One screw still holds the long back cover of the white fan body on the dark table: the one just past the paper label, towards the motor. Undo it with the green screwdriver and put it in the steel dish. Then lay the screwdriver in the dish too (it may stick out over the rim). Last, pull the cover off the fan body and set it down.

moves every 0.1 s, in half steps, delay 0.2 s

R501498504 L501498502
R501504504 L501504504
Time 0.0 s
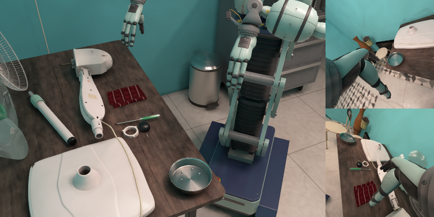C540 R473672572501600499463500407096t515488623i521606624m504606625r487607622e511569652 L561663489500600499538501593096t515512623i521394624m504394625r487393622e650626490

R501518504e483516469 L501518504e498526499
R501532504e486536474 L501532502e498542499
R501536504e488542476 L501538502e498548499
R499522504e488528474 L501522502e498534499
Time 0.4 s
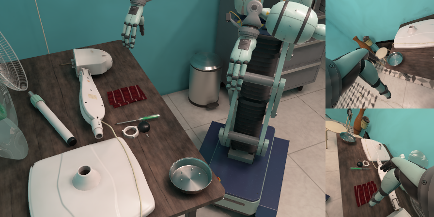C540 R474676573501600500463500407096t515488623i521606624m504606625r487607622e511570651 L561666490500600499538501593096t515512623i521394624m504394625r487393622e650627490

Re485508471 L501508504
hold
hold
hold
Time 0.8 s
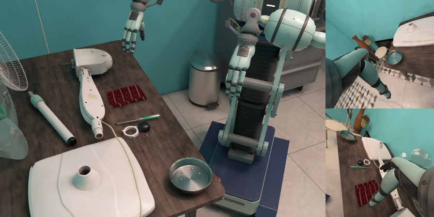C540 R473680572501600500463500407096t515488623i521606624m504606625r487607622e511577652 L561671489500600499538501593096t515512623i521394624m504394625r487393622e650633490

hold
L501498502
Rr500498500
Ri501500500m501500500r500475500
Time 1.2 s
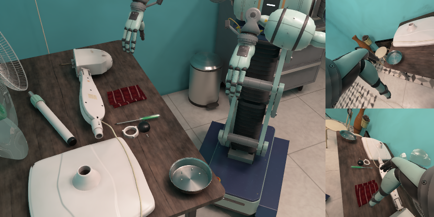C540 R473680572501600500463500407096t515488623i521606624m504606625r487607622e511577652 L561671489500600499538501593096t515512623i521394624m504394625r487393622e650633490

Ri502500500m502500500r501445484
Rr502440459
Ri502500500r503461446
Rr502488463
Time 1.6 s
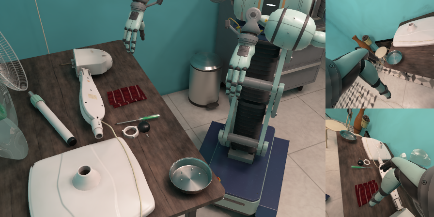C540 R474680573501600500463500407096t515488623i522605624m505606625r488565615e511577652 L561670489500600499538501593096t515512623i521394624m504394625r487393622e650633490

Rr501499483
Rr500500495
hold
R501500504500498500500
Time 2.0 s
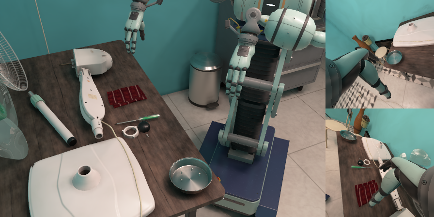C540 R474680572501600500463500407096t515488623i524605624m506606625r490541568e511577652 L561671489500600499538501593096t515512623i521394624m504394625r487393622e650633490

R504502501500496500500
R509506496501492498500
R517512492501488496500
R522516487501486496500
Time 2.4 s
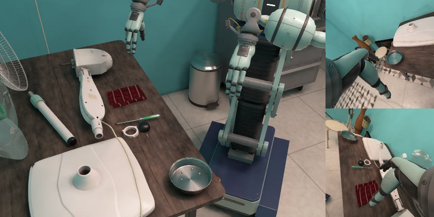C540 R474681572501600500465500406096t515488623i524605624m506606625r490540566e511577652 L561671489500600499538501593096t515512623i521394624m504394625r487393622e650633490

R525518484503482497500
R530522481503478495500e453534475
R532524480502474494500
R534526480501472496500
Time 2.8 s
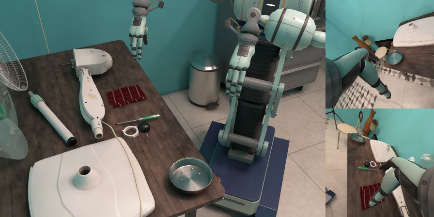C540 R479685568504600502477503403096t515488623i524605624m506606625r490540566e506581651 L561671489500600499538501593096t515512623i521394624m504394625r487393622e650633490

R537526477501470496500e447552474
R542526474501468496500e444564477
R540526473498466499500e444572477
R538526473498464501500e445576475
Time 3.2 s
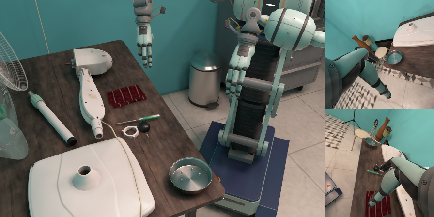C540 R487691562507600505499505400096t515488623i524605624m506606625r490540566e498590651 L561671490500600499538501593096t515512623i521394624m504394625r487393622e650633490

R536524472498466501500e447586474
R537524470495466503500e450592477
R533522469494468507500e454600478
R527518468494470509500e458610479
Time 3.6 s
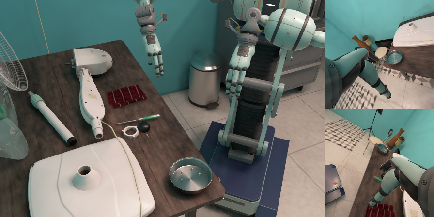C540 R495697555505600505524503403096t515488623i524605624m506606625r490540566e489604649 L561671490500600499538501593096t515512623i521394624m504394625r487393622e650633490

R521516466491472510500e463620474
R517516465489474512500e471626478
R514514464488480513500e478628474
R508512463488484513500
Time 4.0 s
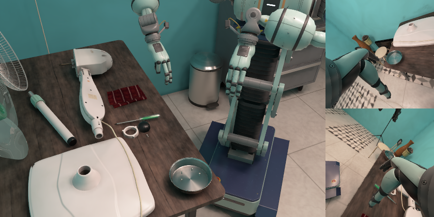C540 R500701546498600499545500411096t515488623i524605624m506606625r490540566e482621646 L561670489500600499538501593096t515512623i521394624m504394625r487393622e650633490

R499506465488490515500
R497508466488494515500e502644469
R492506467488498513500e513656468
R488506468488502513500e522656464
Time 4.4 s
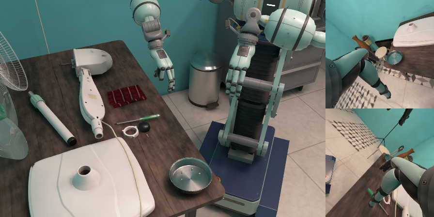C540 R501703536487599490554499416096t515488623i524605624m506606625r490540566e480639643 L561671489500600499538501593096t515512623i521394624m504394625r487393622e650633490

R483504471490504514500e528638458
R482502475491508512500e533622453
R481502478493510511500e535606453
R479508484494512509500e537594454
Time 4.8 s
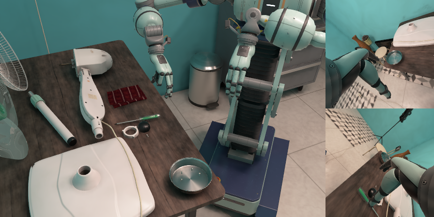C540 R497705528478596484553498415096t515488623i524605624m506606625r490540566e483664639 L561671489500600499538501593096t515512623i521394624m504394625r487393622e650633490

R478508488496514507500e537582454
R479510492498516506500e536572456
R480510497499516504500e536564456
R483512502499516502500e535556460
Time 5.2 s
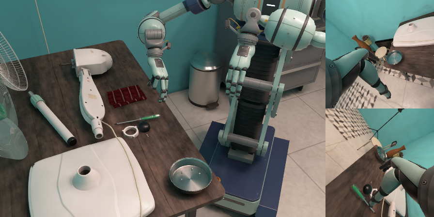C540 R492706524471594483544498410096t515488623i524605624m506606625r490540566e490683633 L561671489500600499538501593096t515512623i521394624m504394625r487393622e650633490

R484512504501516502500e535548462
R486512505501514502500e530540464
R488512505502512501500e525532467
R490510508502510501500e523528469
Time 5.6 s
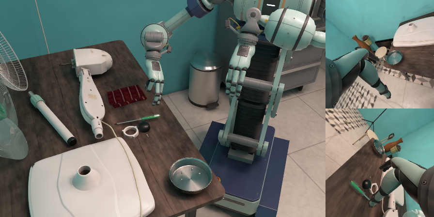C540 R488709524467594487533499406096t515488623i524605624m506606625r490540566e498695629 L561670489500600499538501593096t515512623i521394624m504394625r487393622e650633490

R494508509502508501500e518522472
R496506507501506498500e513516474
R497504505501504498500e507510475
hold
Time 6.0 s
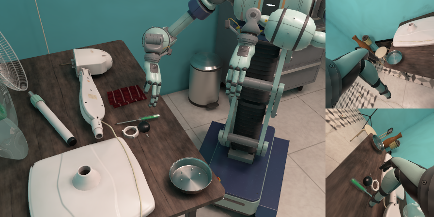C540 R486712525467594491527500404096t515488623i524605624m506606625r490540566e504701626 L561671489500600499538501593096t515512623i521394624m504394625r487393622e650633490

hold
hold
hold
hold
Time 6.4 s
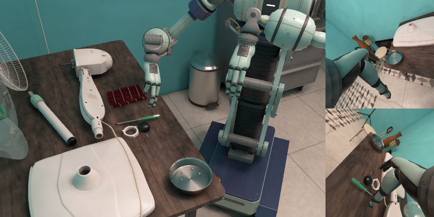C540 R485712525467594491525500403096t515488623i524605624m506606625r490540566e505702626 L561671489500600499538501593096t515512623i521394624m504394625r487393622e650633490

R503498505
R502498507
hold
hold
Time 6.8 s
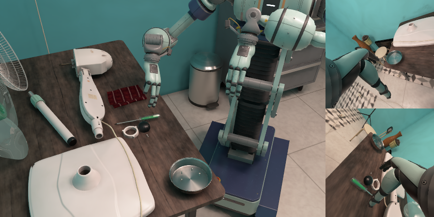C540 R486712525467594491526500403096t515488623i524605624m506606625r490540566e505702626 L561671489500600499538501593096t515512623i521394624m504394625r487393622e650633490

hold
R501510502t500503501i500494501m500497500
R501524502t500506501i500490501m500493500
R501534502t500509501i500488501m500490500
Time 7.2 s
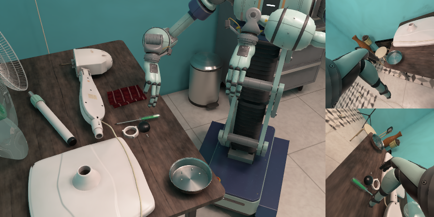C540 R485712526467594491526500403096t515488623i524605624m506606625r490540566e505702626 L561671489500600499538501593096t515512623i521394624m504394625r487393622e650633490

R501536504t500510501i500489500m500489500
R501538504t500511500i500490500m500489500
R501538502t500511500i500490500m500489500
R501536502t500511500i500490500m500489500
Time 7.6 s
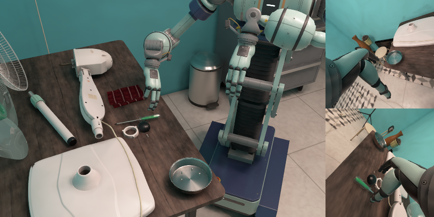C540 R485720526467594491526500403080t515498625i524590626m506595625r490540566e508704628 L561671489500600499538501593096t515512623i521394624m504394625r487393622e650633490

R501530502t500511500i500489500m501489500
R501526504t500511500i500495500m501489500
R501520504t500509500i500495500m500495500
R501510502t500503500m500495500
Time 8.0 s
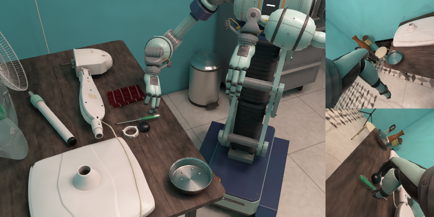C540 R486727526467594491526500403053t515512625i524578626m506581625r490540566e511706630 L561671489500600499538501593096t515512623i521394624m504394625r487393622e650633490

Rt500503500
Rt500503499i500497499m500497499
Rt501514497i499492498m500493498r500500497
R501500502t500501500i500499500m500499500r500500499
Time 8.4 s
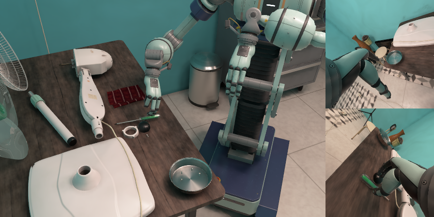C540 R486730526467594491526500403042t515518625i524574626m506575625r490540566e512707630 L561671489500600499538501593096t515512623i521394624m504394625r487393622e650633490

R501508502500502500500t500501500i500500501m500499500
R503518503t499494501i500504501m500503501r500500502
R506522502i500502500
R506524502
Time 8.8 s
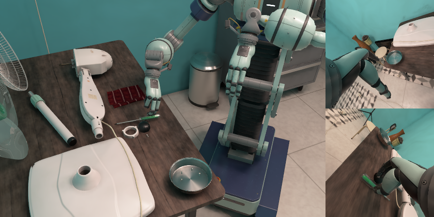C540 R486731526467594492525500403034t515523624i524572625m506572625r490540565e512707630 L561671489500600499538501593096t515512623i521394624m504394625r487393622e650633490

R503526503
R501526502e502502486
R501522504
R499516504
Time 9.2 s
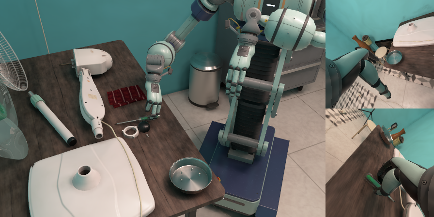C540 R486737525467594492525500403039t515520624i524573625m506573625r490540566e514709631 L561671489500600499538501593096t515512623i521394624m504394625r487393622e650633490

R501510502
R501506502
R501504502
hold
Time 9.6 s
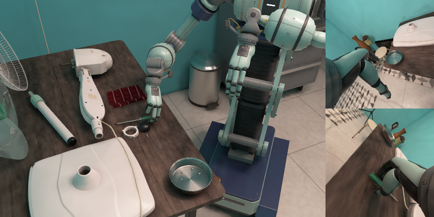C540 R486740525467594492525500403039t515520624i524573625m506573625r490540566e515709631 L561671489500600499538501593096t515512623i521394624m504394625r487393622e650633490

hold
R501504502
R501506502
hold
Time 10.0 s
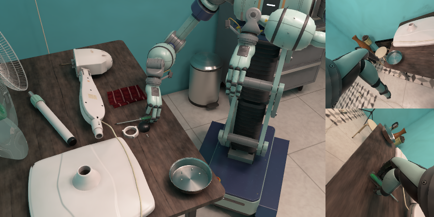C540 R486740525467594491525500403038t515520624i523573625m506573625r490540566e515709631 L561671489500600499538501593096t515512623i521394624m504394625r487393622e650633490

R499506504
Ri501502501
hold
Rt500501500i501501501m500499500
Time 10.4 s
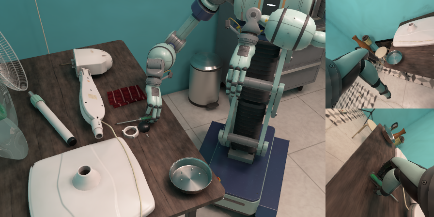C540 R486740525467594491525499403038t515520624i523572625m506573625r490540566e516709631 L561670490500600499538501593096t515512623i521394624m504394625r487393622e650633490

R499500504t500505500i501497500m500495500
R501496504t500508500i500493500m500492500
R501494502t500511500i500489500m500490500
Rt500502500i500499500m500499500
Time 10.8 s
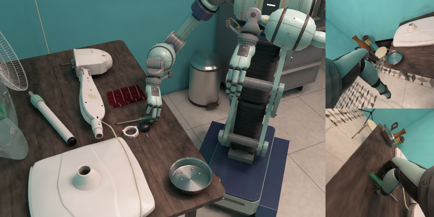C540 R486740525467594491525500403034t515523624i524572625m506571625r490540566e516709631 L561671489500600499538501593096t515512623i521394624m504394625r487393622e650633490

R499496502499500502500t501511497i499495498m500495498r500500498
Rt502520493i499491496m499492496r500500497
Rt503527490i498485496m499486495
Rt503524491m499489496r500500497
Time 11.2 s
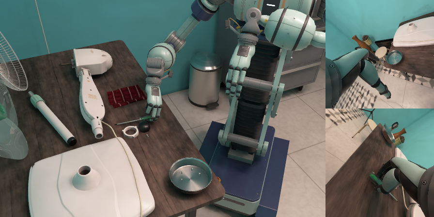C540 R486740525467594492525500403019t515531623i523565625m506564624r490540565e515709631 L561671489500600499538501593096t515512623i521394624m504394625r487393622e650633490

R501498502r500500497
R501488504m500489496
R501472504t502523491r500500497
R499444502
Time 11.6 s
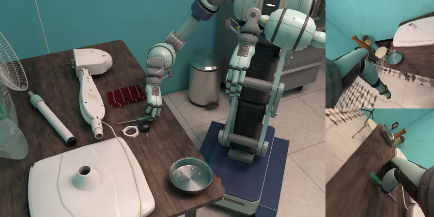C540 R486739525467594492525500403016t515532623i523564625m506562624r490540561e515709631 L561671489500600499538501593096t515512623i521394624m504394625r487393622e650633490

R499424502
R495428511501498496500r500501497
R488442522503498490500e463474484
R477442533502496484500
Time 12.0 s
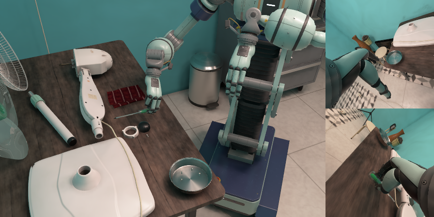C540 R486727526467594491525500403016t515532623i523564625m507562625r490540559e512707630 L561671489500600499538501593096t515512623i521394624m504394625r487393622e650633490

R468434541503494482500m499490495r500501499
R466432545503494480500
R463432546504494478500
R459434547504492478500
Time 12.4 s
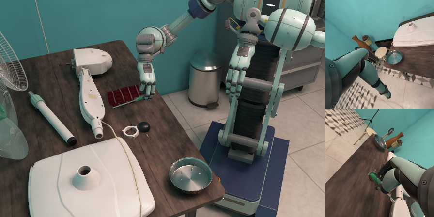C540 R481714533478597492529499404016t515532623i523564625m506562625r490542556e505700632 L561671490500600499538501593096t515512623i521394624m504394625r487393622e650633490

R456436548504492478500
R451438553505492474500
R446442556505492472500
R444450556505492474500
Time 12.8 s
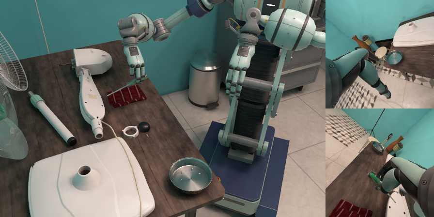C540 R473701543495600495534497406016t515532623i523564625m506562624r490542556e497692633 L561671489500600499538501593096t515512623i521394624m504394625r487393622e650633490

R444456556505492474500e454432494
R446466554507492475500e453418504
R449476551506492477500e458414503
R452484547504492478500e465426491
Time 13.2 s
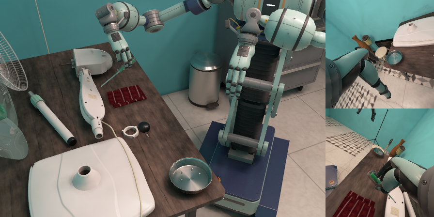C540 R461690554516599498539492408016t515532623i523564625m506562624r490542556e489681633 L561671489500600499538501593096t515512623i521394624m504394625r487393622e650633490

R457492547503494480500e471442478
R457498545505494481500e474446466
R458498543505494483500e475448454
R466502536504496486500t501523491r500501499e481466447
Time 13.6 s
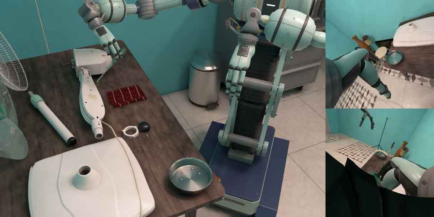C540 R451687564532595503543489410016t515532623i523564625m506562624r490542556e483666636 L561671490500600499538501593096t515512623i521394624m504394625r487393622e650633490

R478508527503498490500e487484447
R493508517
hold
hold
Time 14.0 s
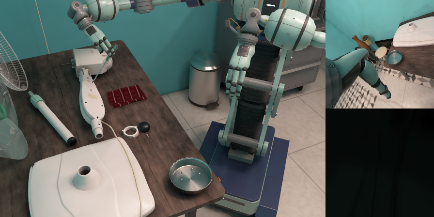C540 R443688570541591506544486411016t515532623i523564625m506562624r490543555e479657631 L561671489500600499538501593096t515512623i521394624m504394625r487393622e650633490

R509502504500500500500
hold
R507504504
R503508495503502497500
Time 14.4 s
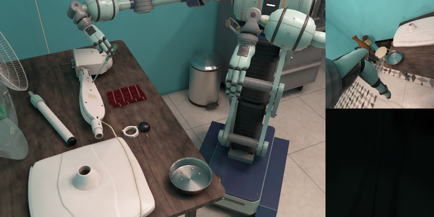C540 R443688570541591507544487411016t515532623i523564625m506562624r490543555e479656630 L561671489500600499538501593096t515512623i521394624m504394625r487393622e650633490

R500516484507504496500
R500518475509504496500
R500518475509504496500
R502512486
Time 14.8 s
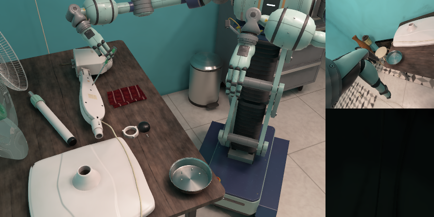C540 R442690567543590509543489410016t515532623i523564625m506562624r490543555e478657625 L561671490500600499538501593096t515512623i521394624m504394625r487393622e650633490

R506506500
R506502508
hold
hold
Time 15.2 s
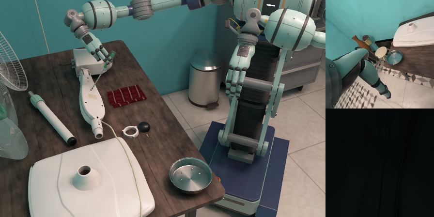C540 R441693563545589512541491409016t515532623i523564625m506562624r490543555e478658618 L561671489500600499538501593096t515512623i521394624m504394625r487393622e650633490

hold
hold
R509500504
R509500504
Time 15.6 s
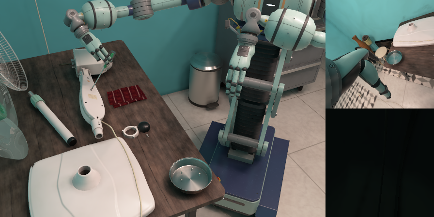C540 R441693563544589512541491409016t515532623i523564625m506562624r490543555e478658618 L561671489500600499538501593096t515512623i521394624m504394625r487393622e650633490

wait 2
R507498506
R504498507
R504500507t501522491
R505502505
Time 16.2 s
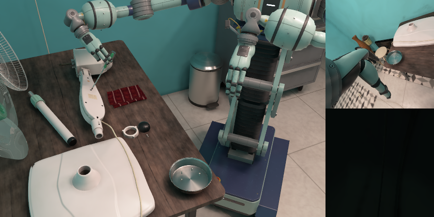C540 R441693563544589512541491409016t515532623i523564625m506562624r490543555e478658618 L561671489500600499538501593096t515512623i521394624m504394625r487393622e650633490

R505504505
R507506506
R508506508
R510504511
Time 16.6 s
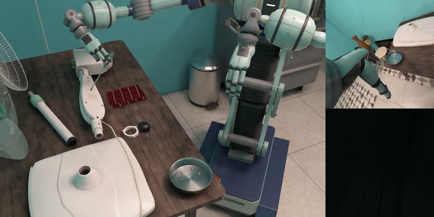C540 R440693564545589512541491409016t514532623i523564625m506562624r490543555e478658617 L561671489500600499538501593096t515512623i521394624m504394625r487393622e650633490

R508504508
R507504506
R505504503
R506504502
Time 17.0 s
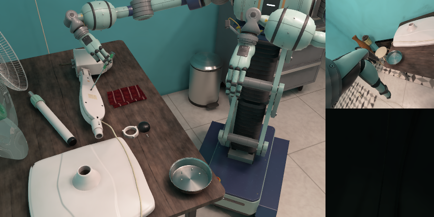C540 R440695564544589512541491409016t514532623i523564625m506562624r490543555e478658618 L561670490500600499538501593096t515512623i521394624m504394625r487393622e650633490

R506502502
R507502504
R511506513492498506500
R515510521487496511500
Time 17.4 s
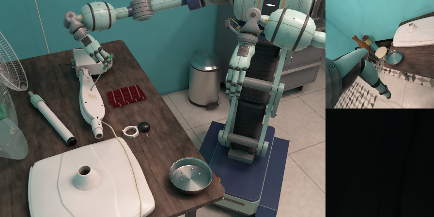C540 R440695564545589512541491409016t514532623i523564625m506562624r490543555e478658616 L561671489500600499538501593096t515512623i521394624m504394625r487393622e650633490

R514508518
R510504511
R507500504498500499500
hold
